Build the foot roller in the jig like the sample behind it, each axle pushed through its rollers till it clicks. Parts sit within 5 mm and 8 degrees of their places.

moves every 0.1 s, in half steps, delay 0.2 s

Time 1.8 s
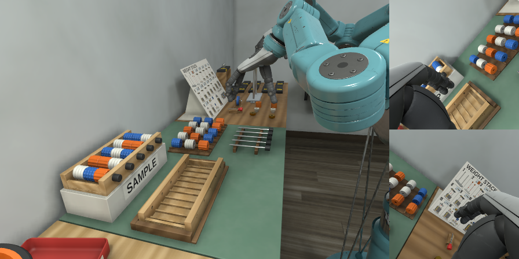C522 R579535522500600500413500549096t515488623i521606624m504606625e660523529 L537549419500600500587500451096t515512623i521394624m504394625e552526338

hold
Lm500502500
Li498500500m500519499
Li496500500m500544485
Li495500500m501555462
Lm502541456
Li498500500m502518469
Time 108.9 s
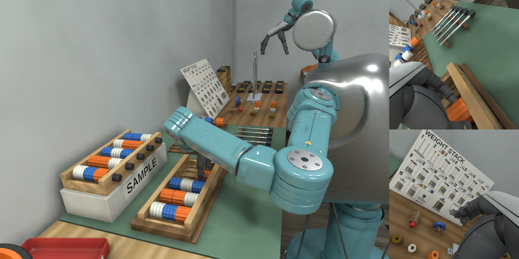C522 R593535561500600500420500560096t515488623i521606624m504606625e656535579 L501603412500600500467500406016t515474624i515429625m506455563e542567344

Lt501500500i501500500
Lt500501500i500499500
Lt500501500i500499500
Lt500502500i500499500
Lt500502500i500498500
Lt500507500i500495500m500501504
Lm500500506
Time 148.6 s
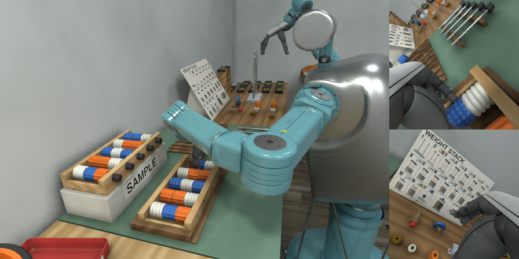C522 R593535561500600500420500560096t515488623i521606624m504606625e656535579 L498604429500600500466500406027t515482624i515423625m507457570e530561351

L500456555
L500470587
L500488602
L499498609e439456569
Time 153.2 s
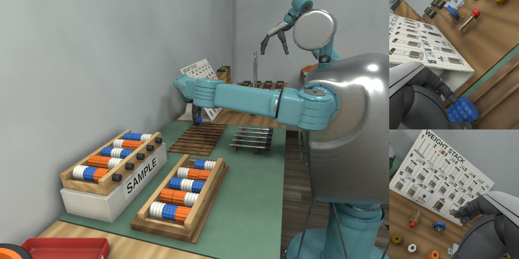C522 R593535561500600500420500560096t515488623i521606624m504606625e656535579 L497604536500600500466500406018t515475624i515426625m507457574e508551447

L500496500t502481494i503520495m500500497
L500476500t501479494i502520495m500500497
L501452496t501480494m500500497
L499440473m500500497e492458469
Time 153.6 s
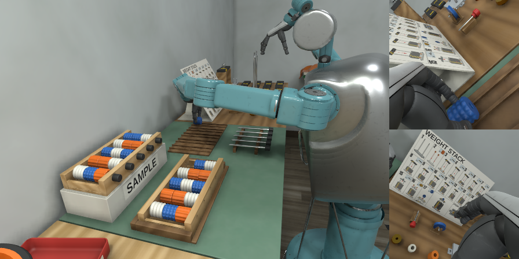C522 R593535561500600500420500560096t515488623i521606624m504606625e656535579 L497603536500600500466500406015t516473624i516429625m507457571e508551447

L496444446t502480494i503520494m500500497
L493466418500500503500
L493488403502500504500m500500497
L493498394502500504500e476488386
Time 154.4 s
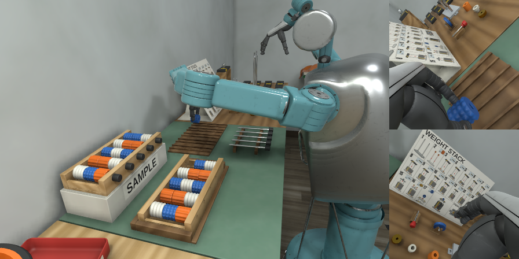C522 R593535561500600500420500560096t515488623i521606624m504606625e656535579 L495591506496600502466501406015t515474624i516430625m507457564e501540416

L494500395
L494500395500502503500
L493500394500502503500
L491500396500500503500e534522408
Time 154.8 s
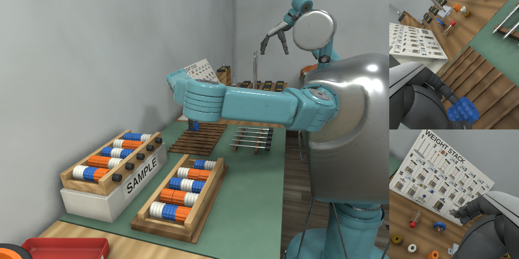C522 R593535561500600500420500560096t515488623i521606624m504606625e656535579 L493591483493600503467501406016t515474624i516430625m507456563e503542394

L491500396500500503500e540524413
L494500395499500504500e546530418
L493500394499500504500
L493498394500500503500
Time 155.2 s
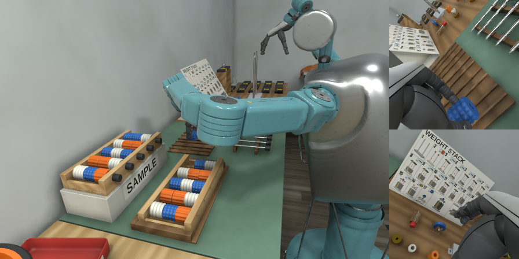C522 R593535561500600500420500560096t515488623i521606624m504606625e656535579 L492591460490599504466501406016t515474624i516430625m507456563e511547373

L492500399500500503500
L495504417
L496510439
L497508469
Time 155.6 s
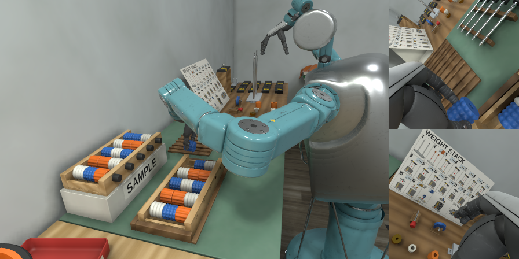C522 R593535561500600500420500560096t515488623i521606624m504606625e656535579 L490591438487599505466501406016t515474624i516430625m507456563e522556357

L498502490500500500500t503480494m500499500
hold
hold
hold
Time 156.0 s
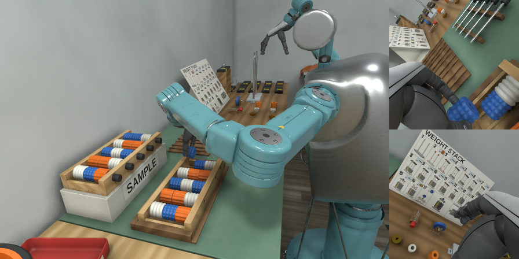C522 R593535561500600500420500560096t515488623i521606624m504606625e656535579 L490592432487599505466501406016t516474624i516430625m507455563e527559353

hold
L500506500499502502500
L500512500
L504514498
L508512496
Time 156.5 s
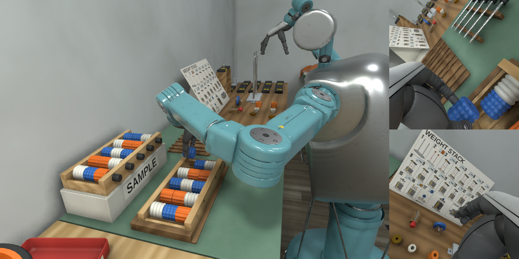C522 R593535561500600500420500560096t515488623i521606624m504606625e656535579 L490593432487599505466500406016t516474624i516430625m507455563e527559353

L504510498500500497500
L500512500500500494500
L496518502496500489500
L493524502493500484500
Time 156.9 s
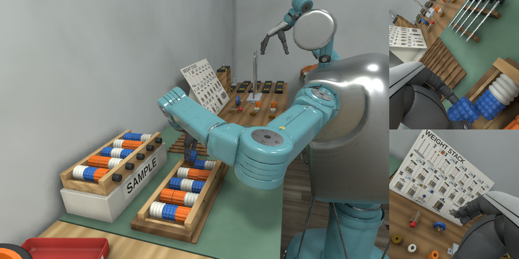C522 R593535561500600500420500560096t515488623i521606624m504606625e656535579 L490595431488599505466500406016t516474624i516430625m507455563e527559353

L493528502494500485500
L496528502496500489500
L497522500
L499514502498500499500
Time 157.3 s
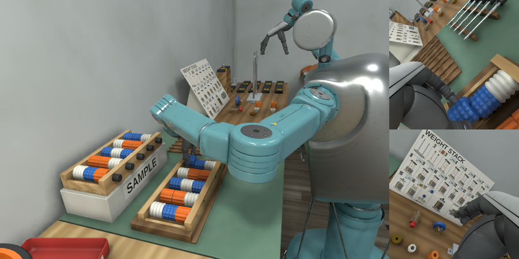C522 R593535561500600500420500560096t515488623i521606624m504606625e656535579 L490601432498600501466500406016t516474624i516430625m507455563e524558355

L499508502
hold
hold
hold
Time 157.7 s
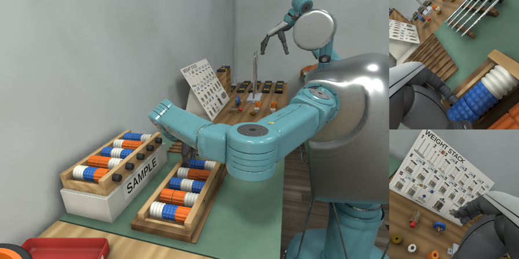C522 R593535561500600500420500560096t515488623i521606624m504606625e656535579 L489603432500600500465500406016t516474624i516430625m507455563e523558356

Lt501489498i501510498
Lt499500500i500501500
Lt500501500i500499500
Lt500501500i500499500
Lt500502500i500498500
Lt500502500i500498500
Lt500507500i500495500m500501504
Lm500500506
Li500498500m500500506
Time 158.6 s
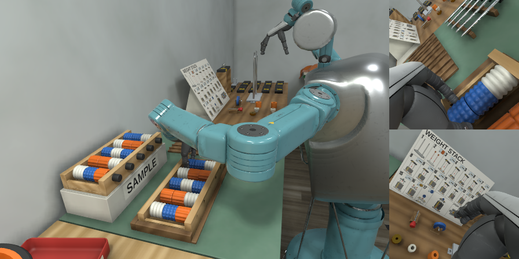C522 R593535561500600500420500560096t515488623i521606624m504606625e656535579 L489603432500600500466500406021t516477624i516426625m507455563e523558356

Lm500500506
L500488500m499501505
L500468500t499500500
L510456513m500501502
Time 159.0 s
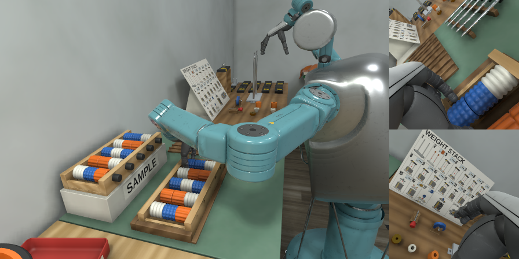C522 R593535561500600500420500560096t515488623i521606624m504606625e656535579 L489603432500600500466500406029t516483624i516423625m507455569e523558356

L523458538m500500501
L536470562
L546486578
Re501500498 L551500585500498500500e470474535
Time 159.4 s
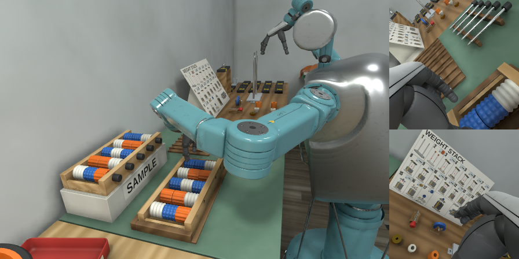C522 R593535561500600500420500560096t515488623i521606624m504606625e656535579 L492596435499600500466500406028t515483624i516423625m506457574e522556358

L551504588
L551502588
L553502589501498498500
L553502586
